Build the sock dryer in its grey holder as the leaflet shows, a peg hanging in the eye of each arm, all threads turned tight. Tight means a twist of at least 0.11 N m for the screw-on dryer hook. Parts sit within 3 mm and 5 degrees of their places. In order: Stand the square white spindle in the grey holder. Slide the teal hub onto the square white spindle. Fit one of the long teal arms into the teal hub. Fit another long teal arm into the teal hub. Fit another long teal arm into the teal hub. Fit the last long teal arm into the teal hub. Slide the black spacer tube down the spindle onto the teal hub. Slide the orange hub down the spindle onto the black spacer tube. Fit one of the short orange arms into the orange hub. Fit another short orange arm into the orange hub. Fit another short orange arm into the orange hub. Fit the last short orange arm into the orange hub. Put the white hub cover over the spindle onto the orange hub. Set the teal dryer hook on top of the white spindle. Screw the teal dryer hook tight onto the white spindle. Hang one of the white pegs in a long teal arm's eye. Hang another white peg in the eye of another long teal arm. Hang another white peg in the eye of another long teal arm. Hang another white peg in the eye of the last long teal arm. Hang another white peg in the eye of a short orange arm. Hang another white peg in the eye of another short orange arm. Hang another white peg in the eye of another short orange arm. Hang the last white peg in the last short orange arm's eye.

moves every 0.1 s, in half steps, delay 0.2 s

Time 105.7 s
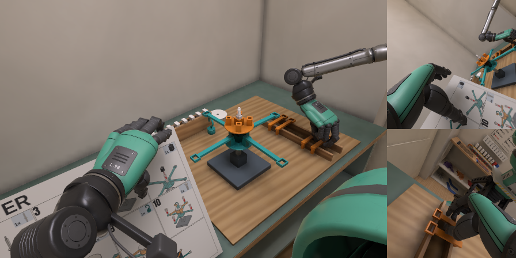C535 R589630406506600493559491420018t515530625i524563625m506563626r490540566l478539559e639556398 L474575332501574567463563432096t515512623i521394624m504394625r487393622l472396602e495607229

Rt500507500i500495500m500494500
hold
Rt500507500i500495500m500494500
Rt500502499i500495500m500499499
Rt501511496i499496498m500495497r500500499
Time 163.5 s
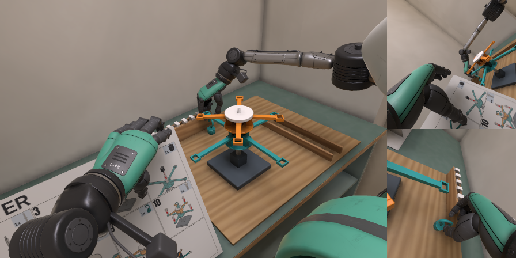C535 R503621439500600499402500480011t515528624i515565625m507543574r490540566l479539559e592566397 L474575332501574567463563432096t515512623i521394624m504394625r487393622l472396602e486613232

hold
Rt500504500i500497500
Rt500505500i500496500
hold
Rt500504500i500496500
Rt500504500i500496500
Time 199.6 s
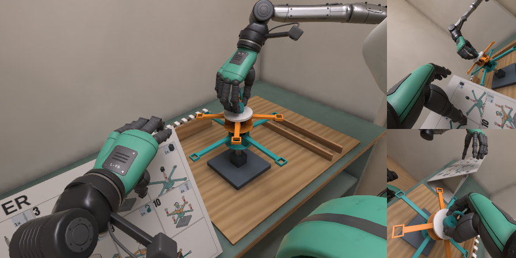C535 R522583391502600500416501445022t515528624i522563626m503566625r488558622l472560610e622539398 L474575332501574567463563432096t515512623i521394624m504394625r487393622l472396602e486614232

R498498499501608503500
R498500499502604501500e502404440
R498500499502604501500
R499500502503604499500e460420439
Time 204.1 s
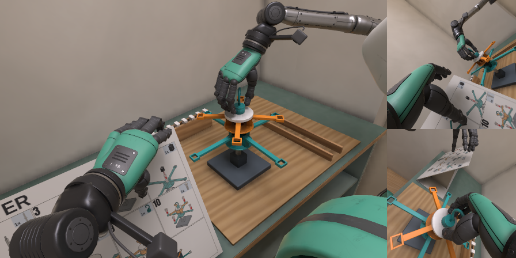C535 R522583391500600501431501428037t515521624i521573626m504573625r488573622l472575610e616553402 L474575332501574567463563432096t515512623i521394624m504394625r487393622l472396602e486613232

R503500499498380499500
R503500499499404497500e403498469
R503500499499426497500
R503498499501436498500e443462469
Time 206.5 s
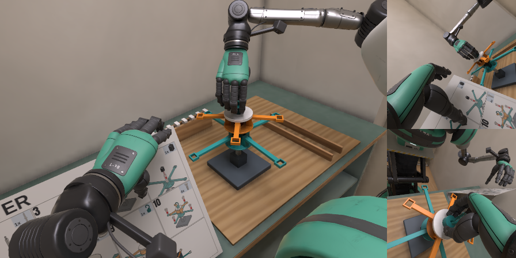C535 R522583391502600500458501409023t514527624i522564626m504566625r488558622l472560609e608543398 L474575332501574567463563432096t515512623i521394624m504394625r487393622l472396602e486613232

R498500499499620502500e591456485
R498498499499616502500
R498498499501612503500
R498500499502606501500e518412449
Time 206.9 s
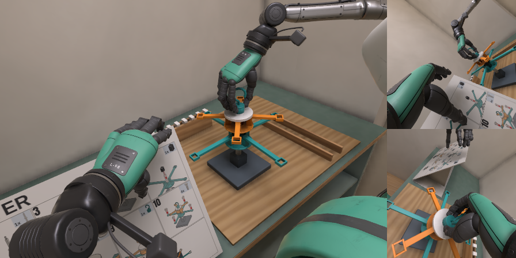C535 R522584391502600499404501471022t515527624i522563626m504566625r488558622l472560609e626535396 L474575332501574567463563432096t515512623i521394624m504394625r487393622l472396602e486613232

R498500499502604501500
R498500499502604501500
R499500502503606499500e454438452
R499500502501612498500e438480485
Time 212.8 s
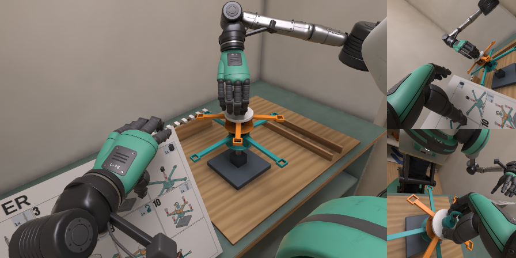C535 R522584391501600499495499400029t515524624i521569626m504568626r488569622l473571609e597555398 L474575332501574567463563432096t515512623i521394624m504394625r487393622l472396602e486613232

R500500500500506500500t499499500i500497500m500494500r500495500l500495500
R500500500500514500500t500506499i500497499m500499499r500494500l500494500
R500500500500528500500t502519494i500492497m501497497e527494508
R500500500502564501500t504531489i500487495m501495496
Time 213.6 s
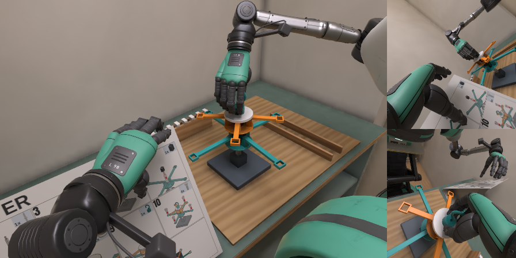C535 R522584391501600500445501416021t515529623i522565625m504566625r488560622l473562609e614553402 L474575333501574567463563432096t515512623i521394624m504394625r487393622l472396602e486613232

R497498497499618502500m501490497
R499498497500614500500
R498498499500612500500
R498498499502610501500e492438479
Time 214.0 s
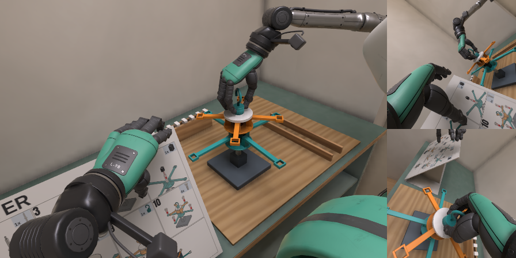C535 R521584391501600499401501484021t515529623i521565625m504565625r488559622l473561609e628545400 L474575332501574567463563432096t515512623i521394624m504394625r487393622l472396602e486613232

R496498501502612501500
R497498501503616499500
R497500501503622499500e417438470
R497500503503626499500
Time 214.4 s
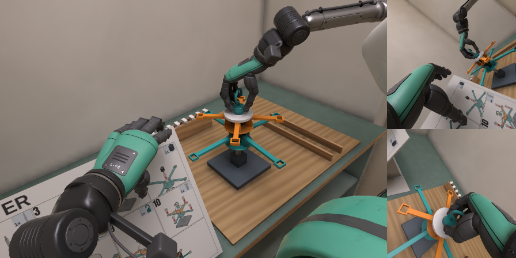C535 R521584391501600498418502557021t515529624i521565625m504565625r488559622l473561609e623534396 L474575332501574567463563432096t515512623i521394624m504394625r487393622l472396602e486614232

R499500504503626499500e390454457
R501498504503622497500
R501498503503608497500
R502498501501596496500e418498466
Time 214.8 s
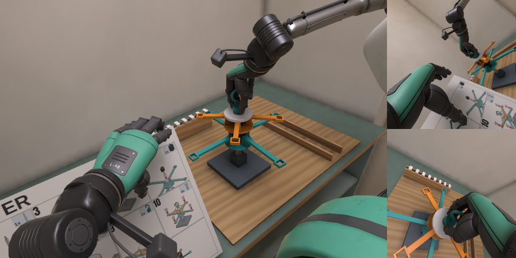C535 R521584391499600498489502599021t515529624i521565625m504565625r488559622l473561609e603525388 L474575332501574567463563432096t515512623i521394624m504394625r487393622l472396602e486613232

R504498501501590498500
R504498501501590498500e435496461
R504498501501590498500t507528490e440494458
R504496501501590498500e445492455
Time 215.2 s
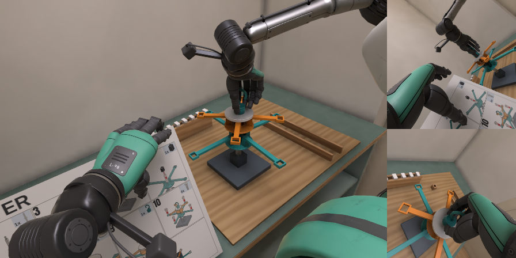C535 R521584392500600499553501585021t513529623i521565625m504565626r488559622l473561609e589525382 L474575332501574567463563432096t515512623i521394624m504394625r487393622l472396602e486613232

R502496501501588498500
R503494499502576501500t509528489i499486495m500488495e463510478
R503494497500544500500t506524491i499490497
Rt508527489i499489496m500486494
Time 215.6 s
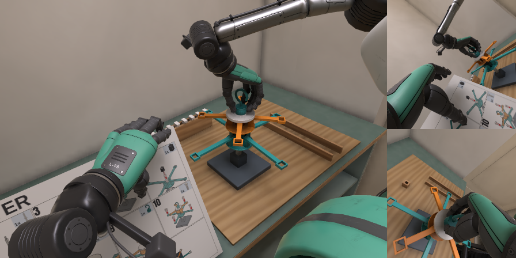C535 R521584392501600499592500539019t514530624i521561624m505567626r488559622l473561609e579526376 L474575333501574567463563431096t515512623i521394624m504394625r487393622l472396602e486613232

Rt499519492m500486494r500495498 L503498497500500500500
R502496492t495516493i499491497m500489497r500496498l500497500
Rt494513495
Rt496510496i500494498m500493498r500499500l500498500 L501498496
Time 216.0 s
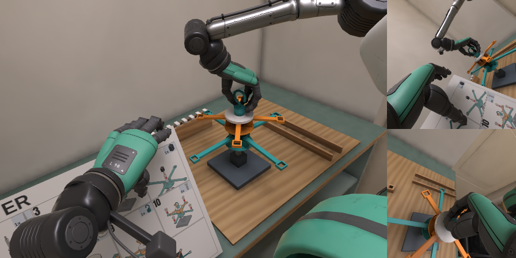C535 R521584393501600499596500527000t524544619i521555622m504563625r488557621l473561609e578526375 L474575333501574567463562431096t515512623i521394624m504394625r487393622l472396602e486613232

Rt499503499i500499499m500498499r500500501l500501500
Rt500500499i501501499m500501499r500501500l500503500
Rt500499500i500502500m500502499r500502500l500504500
Rt499499500i500502500m500502499r500503500l500504500
Rt498498500i500503500m500502499r500504500l500504500
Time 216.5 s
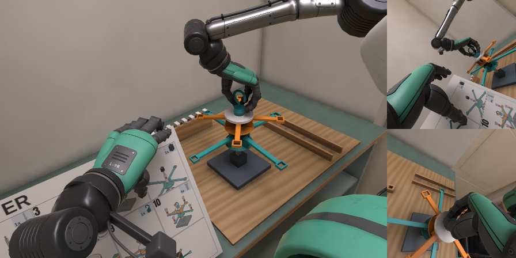C535 R521584392501600499596499526003t526542620i521556623m504565625r487558621l472561609e578526375 L474575333501574567463562431096t515512623i521394624m504394625r487393622l472396602e486613232

Rt496491502i500509501m500506500r500509500l500509500
Rt491478504i500518502m500511501r500513500l500512500
Rt488473504i500517502r500512500l500512500
Rt485472502i500511501r500510500l500509500
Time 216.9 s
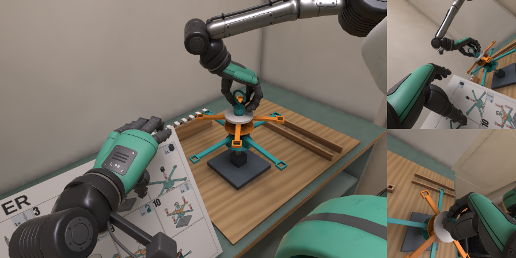C535 R522584392501600499596500526018t525535621i521565624m504571625r487567621l472570610e578526375 L474575332501574567463562431096t515512623i521394624m504394625r487393622l472396602e486613232

Rt491485501
Rt499499501
R502494501t503506501
R502472501t503507500e498478479
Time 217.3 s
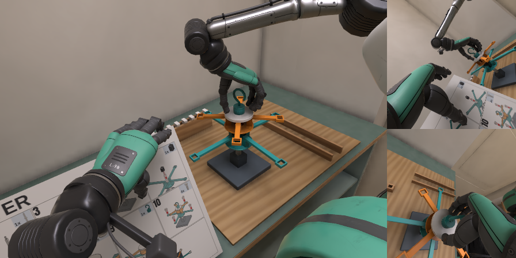C535 R522584392500600499596500527051t512510624i521576625m504576626r487576621l472579610e578526375 L474575332501574567463563431096t515512623i521394624m504394625r487393622l472396602e486613232

R500448500500496500500e499462462
R498442499500476500500e512462470
R501450498500454500500e526468491
R502458501500436500500
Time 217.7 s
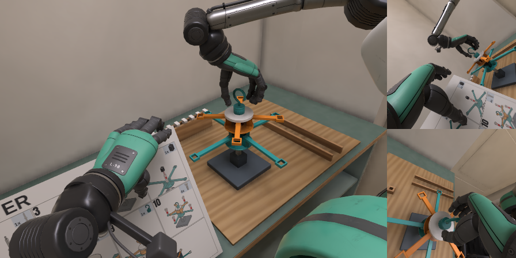C535 R521576392500600499595500533044t515517624i521576625m504576626r487577621l472579610e579520370 L474575332501574567463563431096t515512623i521394624m504394625r487393622l472396602e486613232

R501456503502430501500
R500460500500436500500
R501466498500446500500
R501478498500464500500
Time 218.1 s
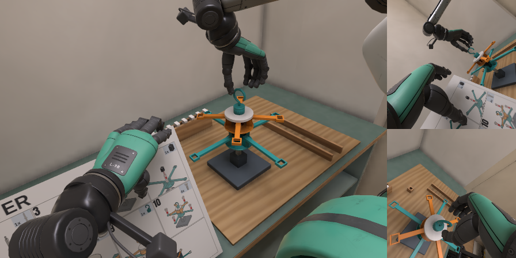C535 R522568392501600499571500570044t515517624i521576625m504576626r487577621l472579610e587514371 L474575332501574567463563431096t515512623i521394624m504394625r487393622l472396602e486613232

R500488500500480500500
R500494500500492500500
R500496500500496500500
R500498500
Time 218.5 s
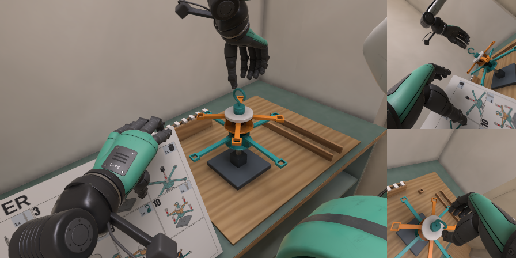C535 R522564392501600499557500582044t515517624i521576625m504576626r487577621l472579610e591512371 L474575332501574567463563431096t515512623i521394624m504394625r487393622l472396602e486613232

hold
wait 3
Rt501499500i500502501m500499499
Rt500492501i498510502m501487493r500493498l500498499
Rt500482501i496520501m501474478r501475485l503482496
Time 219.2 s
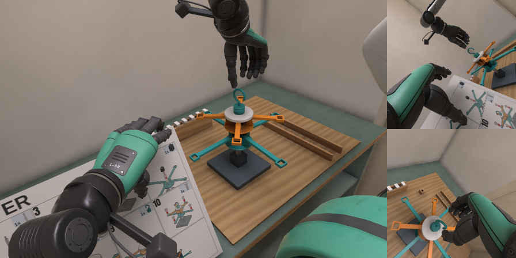C535 R522564392501600499556500583044t515517624i521577625m504576625r487577621l472579610e591512371 L474575332501574567463562431096t515512623i521394624m504394625r487393622l472396602e486613232

Rt500475499i495524498m502470459r502465465l506463479
Rt500478498i496519497m502482461r503472451l506464462
Rm501493472r501488461l502479457
Rm500498491l501495473
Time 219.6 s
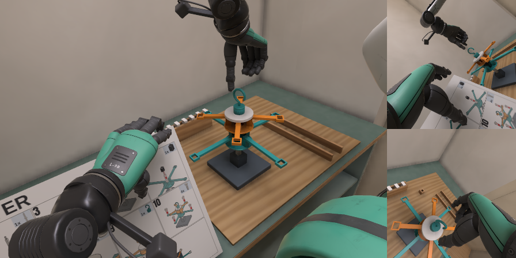C535 R522564392501600499557500582065t515493624i516602625m506545587r489541587l478543590e591512371 L474575332501574567463562431096t515512623i521394624m504394625r487393622l472396602e486613232

Rm500499495r500500494l501500490
Rt500503501r500500498l501501496
R496498511500492500500t500510501i499495501l501501497e501498496
R488498530499482497500t501515501i500489501
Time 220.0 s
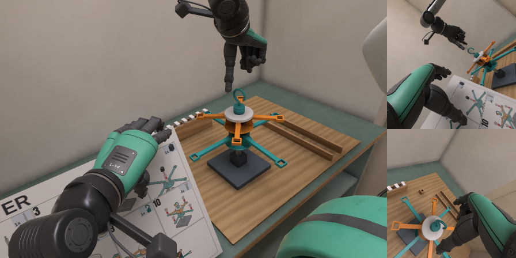C535 R522564392501600499557500583071t515488623i515605624m506543575r490540567l478538563e591512371 L474575332501574567463562431096t515512623i521394624m504394625r487393622l472396602e486613232

R477512554499466496500t500513500i500489501
R468534576498452493500t500511500i500488501l500500499
R461554590499444491500t500512500i500487500
R459558596499440491500t500515500i500488500
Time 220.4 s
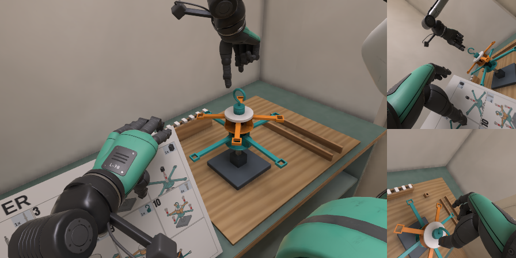C535 R518567401504600498538500593049t515504624i515593625m506544575r490540566l479539560e591515374 L474575332501574567463563431096t515512623i521394624m504394625r487393622l472396602e486613232

R459560596499440491500t500513500i500490500
R460562592500442492500t500510500i500489500e496560547
R461566590502446492500t500501500i500495500m500500499e493572548
R464568589502448494500t501511498i501485498m500500497r500501498l501500498
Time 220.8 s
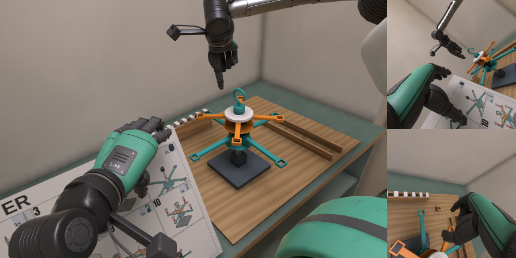C535 R510579420512599499499501600026t515520624i515578626m506544575r490540566l478539560e589526383 L474575332501574567463562431096t515512623i521394624m504394625r487393622l472396602e486613232

R464572589504450495500t500501500i500496500m501500500r501500500l501500500
R462570589504450495500t501507499i501491499m501500500r500500499l500500499
R463572583504452495500t501516496i502483496m500500498r500500498l500500498
R467572578504454495500t500498500i500502500m499500501r500500501l500500501
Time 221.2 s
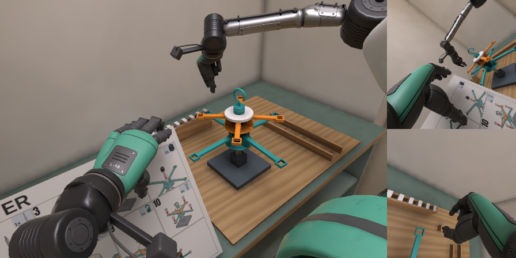C535 R502593438516599505464501593017t515525624i516569625m507543573r490540565l479539559e586540389 L474575332501574567463562431096t515512623i521394624m504394625r487393622l472396602e486613232

R476574557505464497500i499507501
R486570531504478499500m500500502r500500502l500500502
R495556509e499522504
R500534500
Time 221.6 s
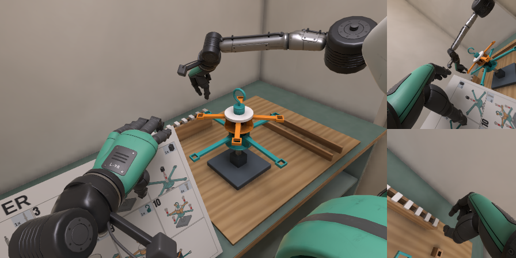C535 R498607450518598511443501582017t515524624i516570625m506543574r490540566l479539560e581552390 L474575332501574567463562431096t515512623i521394624m504394625r487393622l472396602e486613232

R500516500
hold
R502504501
hold
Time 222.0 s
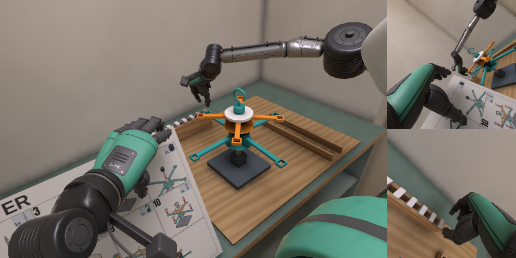C535 R498612450517598512442501581020t515523624i515571625m506543574r490540566l478539560e581554390 L474575332501574567463562431096t515512623i521394624m504394625r487393622l472396602e486613232

hold
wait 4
R502498501
hold
hold
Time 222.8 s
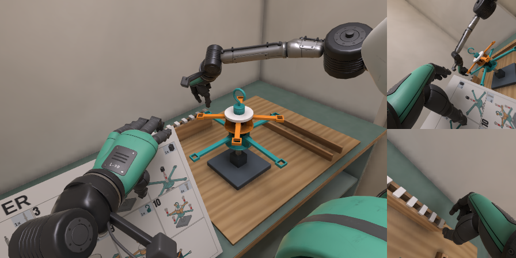C535 R498612450517598512442500581020t515523624i515571625m506543574r490540566l478539560e581554390 L474575332501574567463562431096t515512623i521394624m504394625r487393622l472396602e486613232

hold
R498518499
R498534499
R498540499501502498500
R502530501
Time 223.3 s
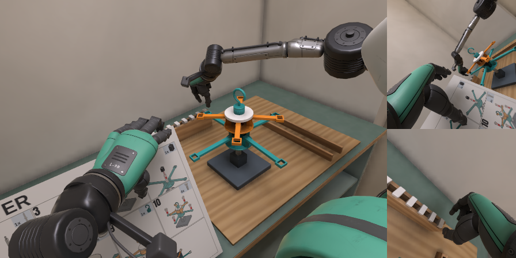C535 R498614450517598512442501581020t515523624i515571625m506543574r490540566l478539560e581555390 L474575332501574567463563431096t515512623i521394624m504394625r487393622l472396602e486613232

R502518501500500500500
R502506501
hold
hold
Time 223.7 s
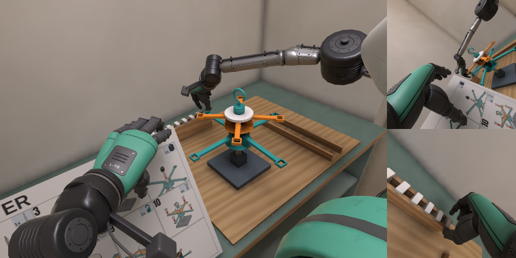C535 R498620451518598512442501582020t515523624i515571625m506543574r490540566l478539560e580557390 L474575332501574567463563431096t515512623i521394624m504394625r487393622l472396602e486613232

Rt500502500i500499500
Rt500504500i500496500
hold
Rt500504500i500496500
Ri500496500
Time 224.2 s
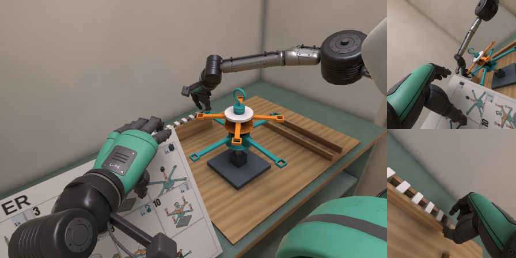C535 R498620451518598512442501582015t515526624i516568625m506543574r490540566l478539560e580557390 L474575332501574567463562431096t515512623i521394624m504394625r487393622l472396602e486613232

Rt500503500i500496500
Rt500498500i500496500
Ri500496500
Ri500496500
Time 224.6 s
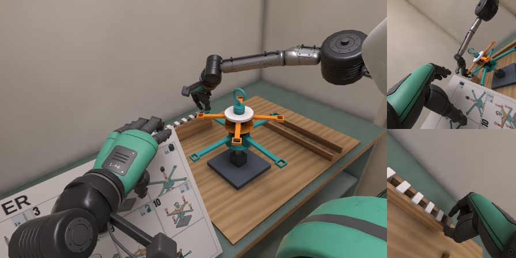C535 R498620451518598512442501582012t515527624i516564625m506543574r490540566l478539560e580557390 L474575332501574567463563431096t515512623i521394624m504394625r487393622l472396602e486613232

Ri500495500
Ri500495500
Rt500503500i500498499
Rt500508499i501494498m500500498r500500498l501500498
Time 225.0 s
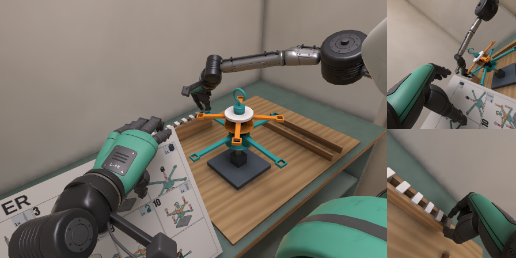C535 R498620451518598512442501582013t515524624i515560626m506543574r490540566l478539560e580557390 L474575332501574567463562431096t515512623i521394624m504394625r487393622l472396602e486613232

Rt501512498i502490496m500500497r500500497
R501496498l501500497
R500476500t501512497i502488496m500500497r500500497
R500454500m500500497r500500497l501500497
R502440501m500500497
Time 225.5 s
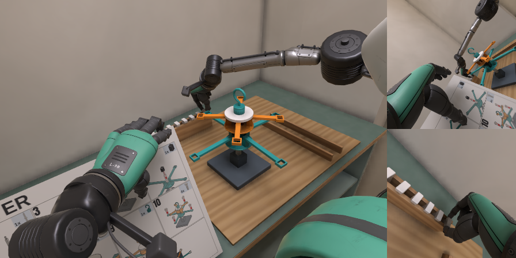C535 R498619451518598512442501582010t515527624i516560625m506543571r490540563l479539557e580557390 L474575332501574567463562431096t515512623i521394624m504394625r487393622l472396602e486613232

R501438498m500500497r500500497l500500498
R500438500m500500497l500500498e498472493
R505438497e504464495
R528442484m500500497r500501497l500501498
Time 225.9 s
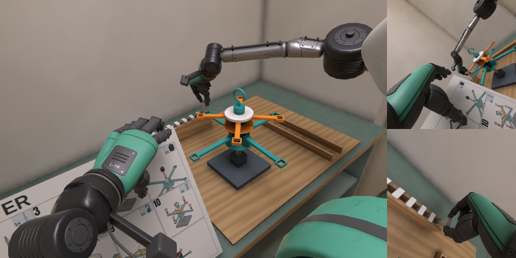C535 R498607451518598512442501582010t515527624i516560625m506544567r490540560l479539554e581552390 L474575332501574567463562431096t515512623i521394624m504394625r487393622l472396602e486613232

R557448466
R584450453500502500500
R597454445m500501498r500501499l500501499
R603456440e616446511
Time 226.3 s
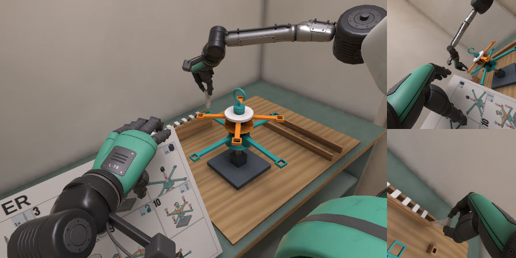C535 R505597446517598512442500582010t515527624i516560625m507544565r490541557l479540552e594541393 L474575332501574567463563431096t515512623i521394624m504394625r487393622l472396602e486613232

R602456436e613454502
R599454433r499501499l500501499e607462494
R592454426496502499500e598472489
R585454418e586478485
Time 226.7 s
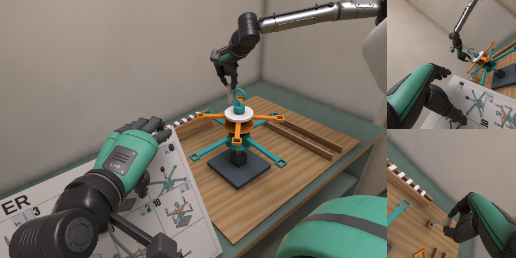C535 R525588434517598513443499582011t515527624i516560625m507545563r490541557l478541552e617531394 L474575332501574567463563431096t515512623i521394624m504394625r487393622l472396602e486613232

R572454410e573480481
R557452400e555476478
R542456392e535474475
R526456384499502497500
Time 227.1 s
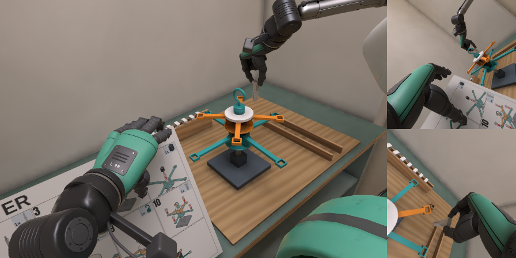C535 R540579417517598512443499582011t515527624i516560625m507545563r490542556l478542551e633527391 L474575332501574567463563431096t515512623i521394624m504394625r487393622l472396602e486613232

R513460380
R499462378
R490464379e459470485
R486466378e450466480
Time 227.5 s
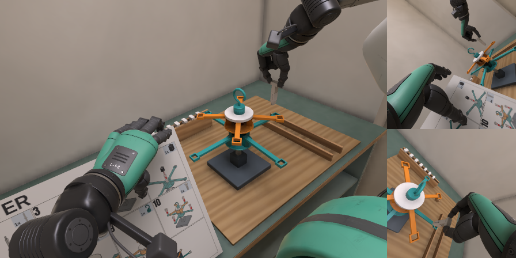C535 R545570395517598512444499583011t515527624i516560625m507545563r490542556l478542551e634520386 L474575332501574567463563431096t515512623i521394624m504394625r487393622l472396602e486613232

R485472380e446460471
R487494389
R488522404498502499500
R493556437t502512498i501489497r500501500
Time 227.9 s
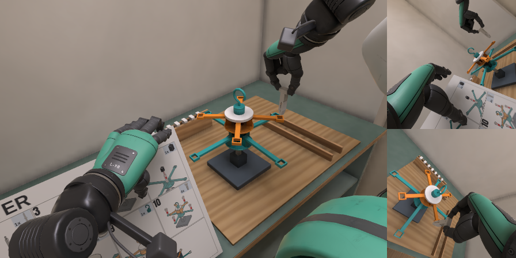C535 R542565369517598513444499583011t515527624i516560625m507545563r490542556l478542551e624513381 L474575332501574567463562431096t515512623i521394624m504394625r487393622l472396602e486613232

R494578471
R498586493e474510511
R501578498e477510507
R503554499e486508506
